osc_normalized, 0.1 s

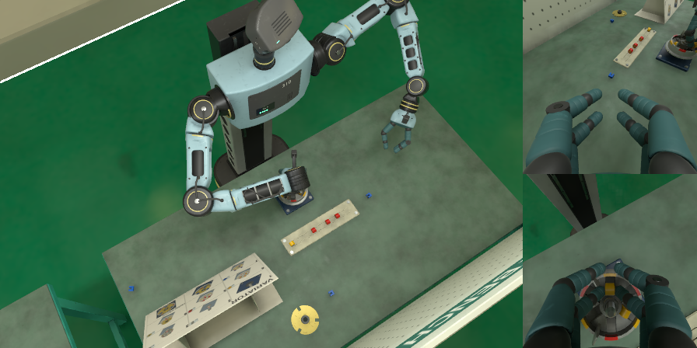R 308 -42 86, -37 21 -90, 49 87 0, 10, tips 19 -13 132, 19 13 131, -19 14 131, -19 -14 131. L 415 305 139, 44 -63 -64, -82 -57 -1, 20, tips 18 18 131, 19 -18 131, -19 -18 131, -19 18 131. Base. Camera 760 -418 1463, -35 19 -92, 52 85 -2

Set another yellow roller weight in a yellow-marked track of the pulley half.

[-0.003, 0.005, -0.001, -0.003, 0.005, -0.009, 0.81, 0.000, 0.000, 0.000, 0.000, 0.000, 0.000, 0.000, -0.002, 0.008, 0.000, 0.000, 0.007, 0.000, 0.000, 0.000, 0.000, 0.000, 0.000, 0.63, 0.000, 0.000, 0.000, 0.000, 0.000, 0.000, 0.000, 0.000, 0.000, 0.000, 0.000, 0.000, 0.000, 0.000, 0.000]
